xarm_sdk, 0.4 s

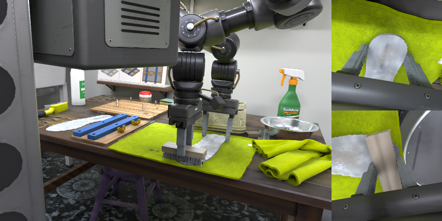R 318 -70 37, 0 -1 -100, -97 -24 0, 36. L 525 -47 18, -17 -4 -98, 25 -97 0, 66. Base. Camera -210 -432 291, 75 61 -24, 64 -77 4
right.set_servo_cartesian([318.5, -69.7, 37.2, -180.0, -0.4, -75.8])
right.set_gripper_position(278)
left.set_servo_cartesian([525.4, -47.2, 17.8, -180.0, 10.1, 14.4])
left.set_gripper_position(512)
base.move(0.0, 0.0, 0.0)

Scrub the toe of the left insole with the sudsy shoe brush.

right.set_servo_cartesian([331.2, -120.9, 35.1, -179.9, 0.0, -75.7])
right.set_gripper_position(0)
left.set_servo_cartesian([525.1, -47.2, 17.5, -179.9, 10.2, 14.5])
left.set_gripper_position(436)
base.move(0.1, 0.0, 0.0)
